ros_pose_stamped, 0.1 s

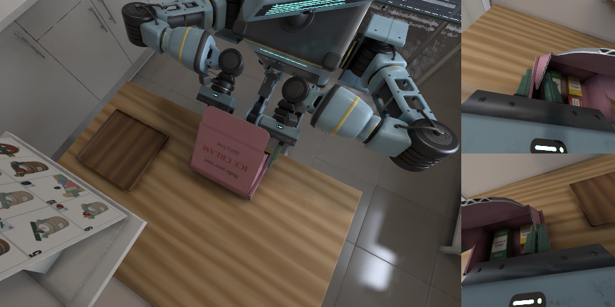R 527 -96 126, 88 2 -48, 1 -100 -3, 2. L 530 111 120, 86 2 -50, 4 -100 2, 26. Base. Camera 738 159 717, -28 -23 -93, -50 86 -6
right_pose: {position: {x: 0.5267, y: -0.0965, z: 0.1262}, orientation: {x: -0.859, y: 0.005, z: -0.512, w: 0.014}}
right_gripper: {position: 0.0025}
left_pose: {position: {x: 0.5297, y: 0.1108, z: 0.1204}, orientation: {x: -0.866, y: -0.023, z: -0.499, w: 0.001}}
left_gripper: {position: 0.0257}
base: {forward: 0.0000, left: 0.0000, turn_left: 0.000}

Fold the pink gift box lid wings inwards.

right_pose: {position: {x: 0.5272, y: -0.0972, z: 0.1255}, orientation: {x: -0.860, y: 0.006, z: -0.509, w: 0.016}}
right_gripper: {position: 0.0034}
left_pose: {position: {x: 0.5273, y: 0.1107, z: 0.1220}, orientation: {x: -0.866, y: -0.023, z: -0.499, w: 0.001}}
base: {forward: 0.0002, left: 0.0000, turn_left: 0.000}
